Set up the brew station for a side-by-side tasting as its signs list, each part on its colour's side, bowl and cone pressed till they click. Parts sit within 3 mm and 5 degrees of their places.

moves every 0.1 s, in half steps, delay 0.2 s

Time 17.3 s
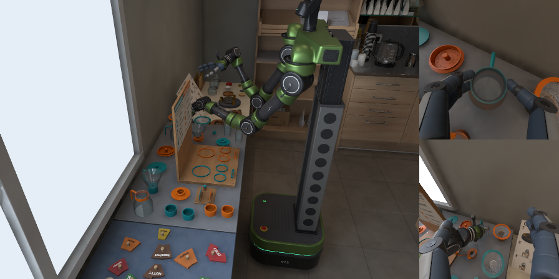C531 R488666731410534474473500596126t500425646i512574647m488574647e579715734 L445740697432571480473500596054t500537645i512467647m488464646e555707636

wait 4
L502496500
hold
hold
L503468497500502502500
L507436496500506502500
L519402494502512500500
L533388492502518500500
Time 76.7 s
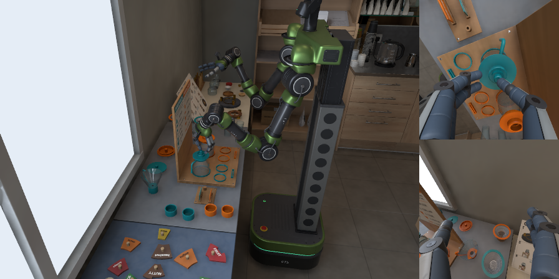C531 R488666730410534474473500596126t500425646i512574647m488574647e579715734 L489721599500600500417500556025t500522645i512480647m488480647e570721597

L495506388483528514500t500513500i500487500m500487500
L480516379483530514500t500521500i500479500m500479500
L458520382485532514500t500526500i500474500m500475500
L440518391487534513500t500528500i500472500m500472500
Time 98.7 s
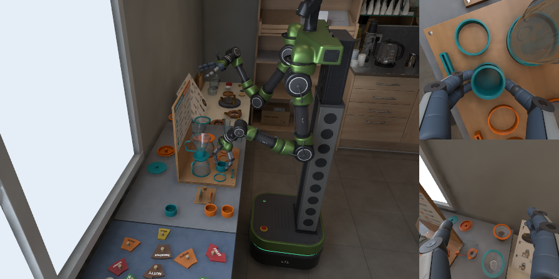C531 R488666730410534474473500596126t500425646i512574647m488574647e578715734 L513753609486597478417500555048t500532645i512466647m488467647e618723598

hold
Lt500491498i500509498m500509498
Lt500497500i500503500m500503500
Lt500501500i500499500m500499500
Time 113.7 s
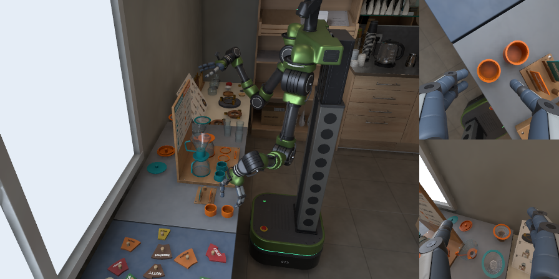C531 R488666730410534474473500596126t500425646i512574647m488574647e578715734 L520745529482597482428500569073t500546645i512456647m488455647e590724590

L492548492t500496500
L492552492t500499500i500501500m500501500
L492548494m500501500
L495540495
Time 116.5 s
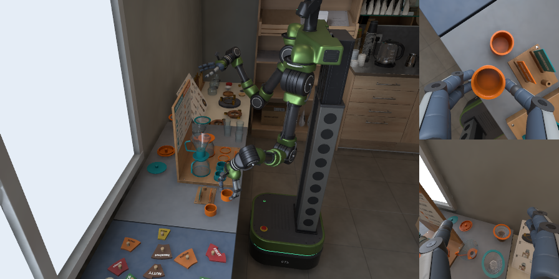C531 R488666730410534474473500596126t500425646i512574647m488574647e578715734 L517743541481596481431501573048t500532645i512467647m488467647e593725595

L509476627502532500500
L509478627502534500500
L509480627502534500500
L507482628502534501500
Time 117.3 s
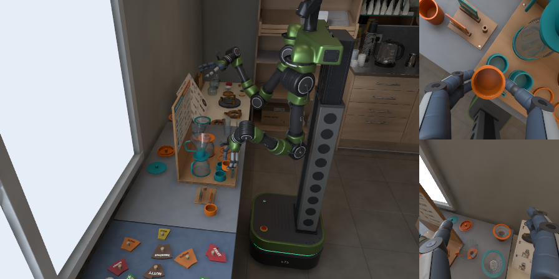C531 R488666730410534474473500596126t500425646i512574647m488574647e578715734 L520735588475596490466501594048t500532645i512467647m488467647e607725606

L501506629502536500500
L497516628502536501500
L491532623502534501500
L487548612502530501500
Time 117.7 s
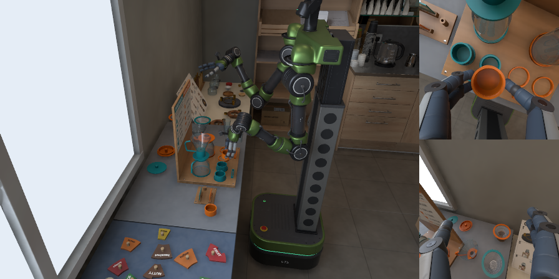C531 R488666730410534474473500596126t500425646i512574647m488574647e578715734 L520735612474596495487501599048t500532645i512467647m488467647e611724603

L486564583502522500500
L487568552502514500500
L491550525
L498526509502504501500
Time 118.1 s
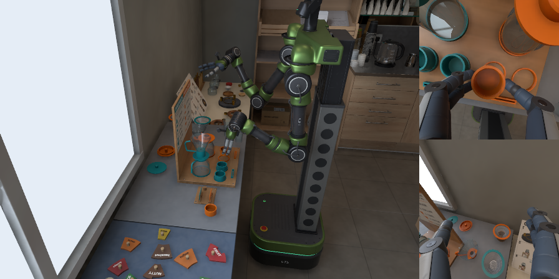C531 R488666730410534474473500596126t500425646i512574647m488574647e578715734 L518744630474596500504501600048t500532645i512467647m488467647e610725599

hold
hold
hold
L500502498500500498500
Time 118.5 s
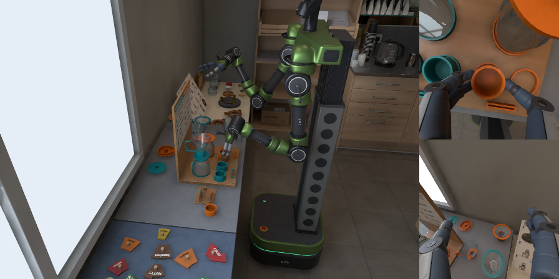C531 R488666730410534474473500596126t500425646i512574647m488574647e578715734 L517749632473596501506500600048t500532645i512467647m488467647e611724599

L500504498497500497500
L500506500497500495500
L500508500495500497500
L502512500
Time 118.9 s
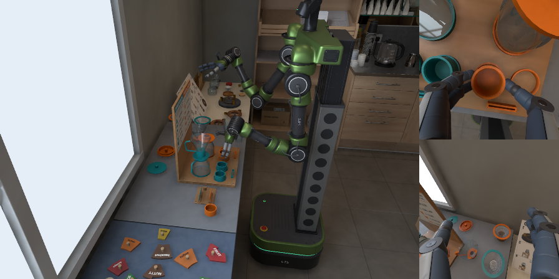C531 R488666730410534474473500596126t500425646i512574647m488574647e578715734 L517749632475597500506501600048t500532645i512467647m488467647e610725599

L501516498
L502518500
L502516500
L502510500
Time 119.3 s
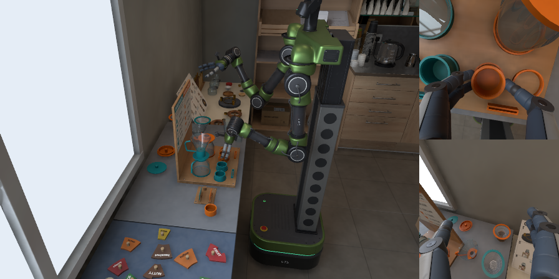C531 R488666730410534474473500596126t500425646i512574647m488574647e578715734 L517751632476597499507503600048t500532645i512467647m488467647e610725599

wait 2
Lt500490498i500509498m500509498
Lt500497500i500503500m500503500
L501500498500500498500t500501500i500499500m500499500
Lt500502500i500498500m500498500
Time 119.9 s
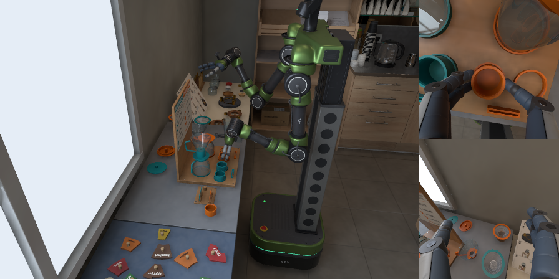C531 R488666730410534474473500596126t500425646i512574647m488574647e578715734 L517754632476597499506503600048t500532645i512467647m488467647e611725599

Lt500503500i500497500m500497500
L502500500t500504500i500496500m500496500
Lt500509500i500493500m500493500
Lt500507500
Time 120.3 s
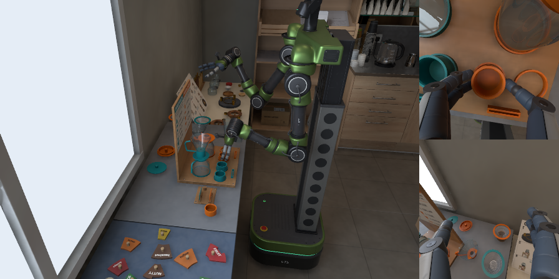C531 R488666730410534474473500596126t500425646i512574647m488574647e578715734 L517754632477597499507503600053t500535645i512465647m488465647e610725599

hold
hold
hold
hold
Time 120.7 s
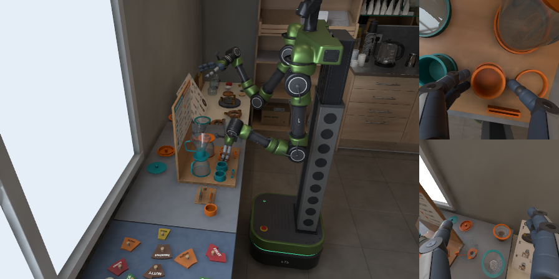C531 R488666730410534474473500596126t500425646i512574647m488574647e578715734 L517754632477597499506503600067t500543645i512458647m488459647e610725599

L506476499
L510452498500498500500
L515438486502488500500
L518440469501474498500t500504500i500497500m500496500
L521450438501464496500
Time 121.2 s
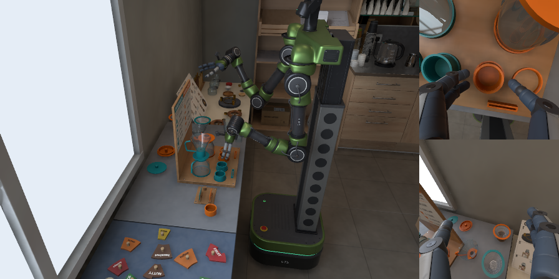C531 R488666730410534474473500596126t500425646i512574647m488574647e578715734 L518749632476597498506503600067t500543645i512458647m488459647e610725599

L520458407501458496500t500503500
L516470383501458496500
L508480373501458498500
L496488367500460498500
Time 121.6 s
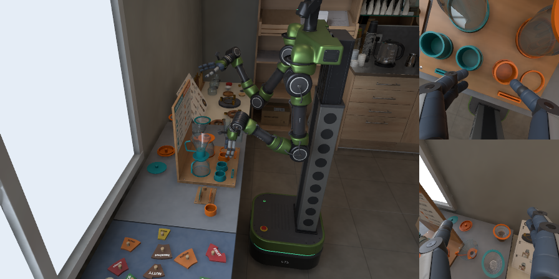C531 R488666730410534474473500596126t500425646i512574647m488574647e578715734 L521740619479598495483502599073t500546645i512456647m488455647e612724600

L485492366498462500500
L476496368498464500500
L466498370499466502500
L456502373497466503500
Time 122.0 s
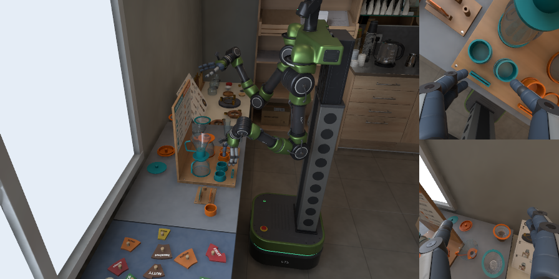C531 R488666730410534474473500596126t500425646i512574647m488574647e578715734 L520737596482598491460501592074t500546645i512456647m488455647e611724604

L448502374497468503500
L441504378497470505500
L438506381495470505500
L438512381495474505500
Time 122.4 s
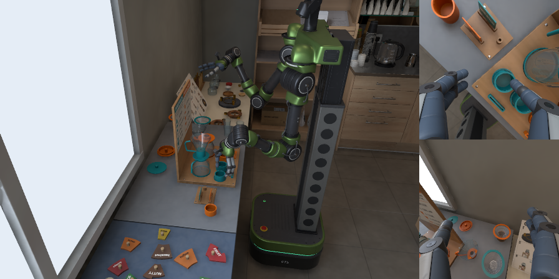C531 R488666730410534474473500596126t500425646i512574647m488574647e578715734 L512738573483598487442501581074t500546645i512456647m488455647e600725602

L443514380495478505500
L459520376497484505500
L477524376497490505500
L497526388
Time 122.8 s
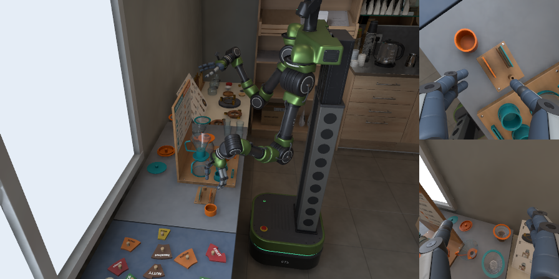C531 R488666730410534474473500596126t500425646i512574647m488574647e578715734 L501740552483597483430500571074t500546645i512456647m488455647e587724594

L507522408
L509514442
hold
L503500495
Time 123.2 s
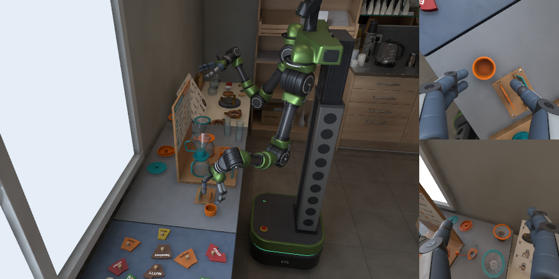C531 R488666730410534474473500596126t500425646i512574647m488574647e579715734 L500745532482597482428499569074t500546645i512456647m488455647e581723586

hold
hold
hold
hold
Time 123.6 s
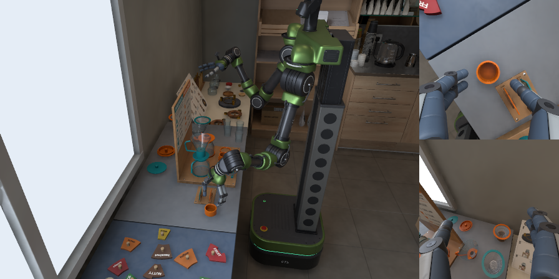C531 R488666730410534474473500596126t500425646i512574647m488574647e579715734 L500745531482597481428500569074t500546645i512456647m488455647e581722584

L500516498t500495500i500504500m500505500
L497536495
L496550493t500495500i500504500
L496552493m500501500
L496548493t500493499i500506499m500505499
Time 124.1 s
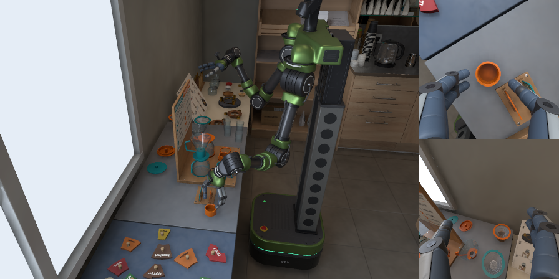C531 R488666730410534474473500596126t500425646i512574647m488574647e579715734 L499749530482597481428500569066t500542645i512458647m488459647e581722585

L497538495t500499500i500501500m500501500
L497522497t500501500
hold
Li500499500
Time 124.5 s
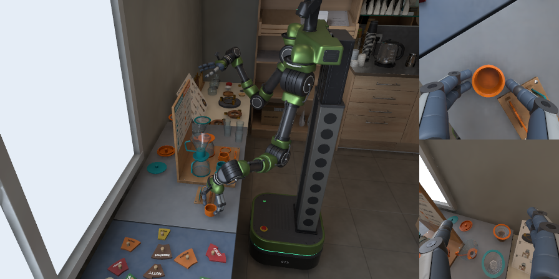C531 R488666730410534474473500596126t500425646i512574647m488574647e579715734 L498758529482597481428500569059t500538645i512462647m488461647e582723585

Lt500495501i500504500m500504500
Lt500495501i500505500m500505500
Lt500495500m500505500
Lt500495500i500505500m500505500
Lt500494500i500505500m500505500
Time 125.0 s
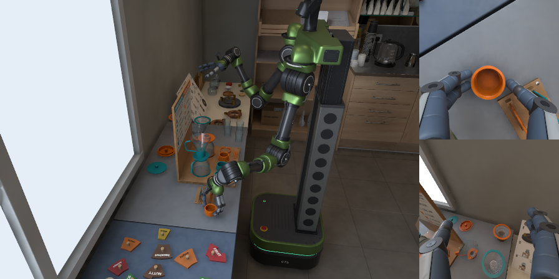C531 R488666730410534474473500596126t500425646i512574647m488574647e579715734 L498758529482597481428500569057t500537646i512463647m488463647e582723585

Li500506500m500505500
Lt500497499i500503499m500502499
Lt500492498i500506499m500506499
Lt500487497i500510498m500510498
Lt500486497i500511498m500511498
Lt500486497i500512498m500512498
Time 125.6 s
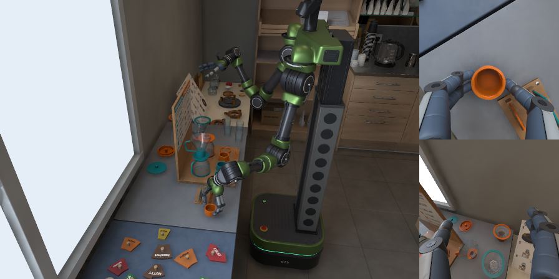C531 R488666730410534474473500596126t500425646i512574647m488574647e579715734 L498758529482597481428500569049t500533646i512467647m488467647e582723585

hold
hold
L503468497500494500500
L505438497500486500500
L513410513500480500500
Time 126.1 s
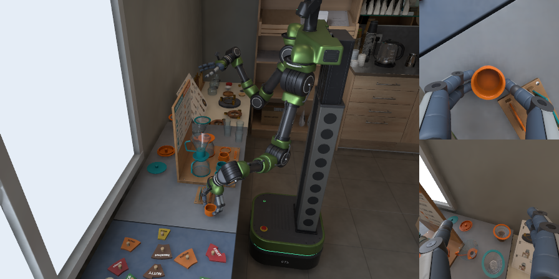C531 R488666730410534474473500596126t500425646i512574647m488574647e579715734 L498758529482597481428500569048t500532645i512467647m488467647e582723585

L524408540500478500500
L532426577500482500500
L536450604
L537472623
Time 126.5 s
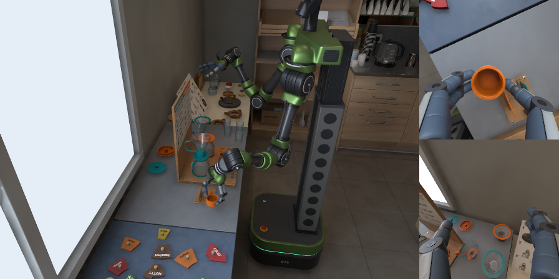C531 R488666730410534474473500596126t500425646i512574647m488574647e579715734 L501743532484596479420500560048t500532645i512467647m488467647e582723586

L534484628
L530490631500502500500
L528494631500504500500
L528496631502506500500
